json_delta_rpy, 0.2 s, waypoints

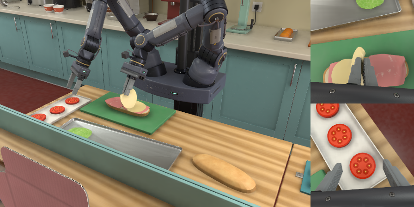R 500 -318 72, 42 -24 -87, -48 -87 0, 77. L 472 -26 112, 49 -12 -86, -25 -97 0, 4. Base. Camera 1385 649 642, -77 -45 -46, -50 86 1

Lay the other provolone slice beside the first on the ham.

{"right": {"position": {"x": 0.5, "y": -0.4, "z": -0.4}}, "left": {"position": {"x": -13.5, "y": -29.8, "z": -19.7}, "rotation": {"roll": 0.1, "pitch": 0.3, "yaw": 0.0}, "grip": 0.05}}
